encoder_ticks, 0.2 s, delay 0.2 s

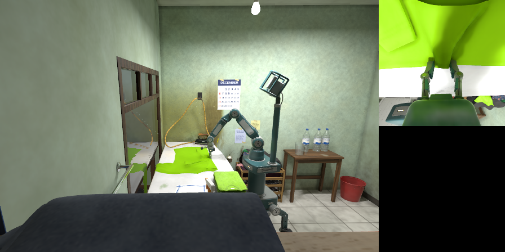R joints 23 33 113 0 34 -18, 445 -175 16, 0 0 -100, -9 -100 0, 30. Base. Camera 1004 1718 789, -17 -96 -22, -98 18 -1
2304,2424,3335,2052,2435,1845,30,0,0,2048

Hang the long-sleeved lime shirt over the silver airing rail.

2304,2428,3337,2053,2432,1845,11,0,0,2048
